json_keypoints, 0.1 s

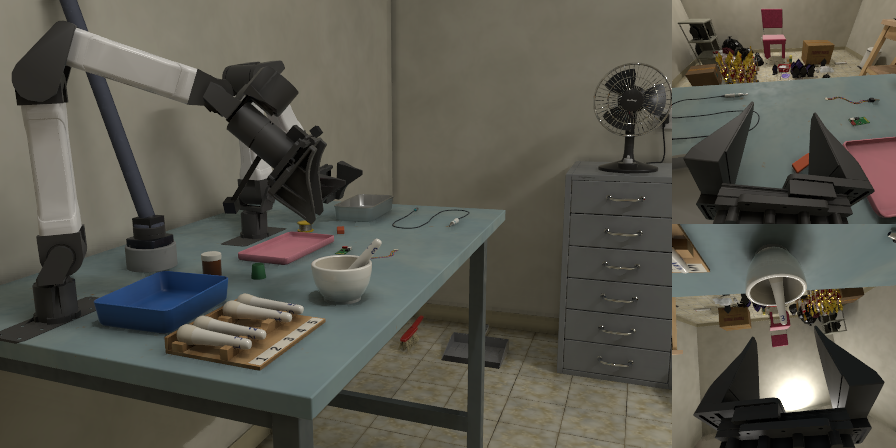R 403 -70 946, 73 21 -65, -29 96 -1, 75. L 252 437 931, 97 -14 -19, -17 -97 -19, 75. Camera 884 -1023 1150, -41 89 -21, 91 41 -3
{"right": {"points": [315.5, -94.8, 1023.9, 416.5, -115.5, 946.2, 389.4, -24.5, 944.9]}, "left": {"points": [135.5, 453.2, 953.7, 243.9, 390.8, 922.1, 260.4, 482.5, 940.1]}}

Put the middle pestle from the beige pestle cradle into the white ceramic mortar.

{"done": true}
